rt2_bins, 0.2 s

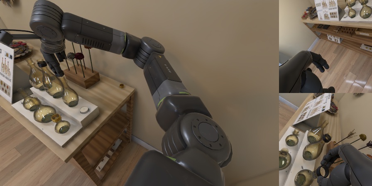R 569 -246 1060, 0 0 -100, 98 -20 0, 26, tips 15 25 124, 24 66 125, 6 67 126, -10 43 57, -22 42 52. L 422 361 1077, 0 -1 -100, -92 38 0, 44, tips 15 -17 124, 24 -77 125, 6 -76 125, -10 -40 66, -21 -39 59. Base. Head -57 40. Camera 82 -71 1337, 36 -65 -67, -84 -54 7

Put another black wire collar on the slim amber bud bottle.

0 127 128 128 128 128 128 225 128 127 128 128 129 128 128 128 128 128 127 129 129 127 128 128 128 128 128 128 128 138 128 128 128 128 128 128 128 128 128 128 128 128 128 128 128 128 128 128 128 128
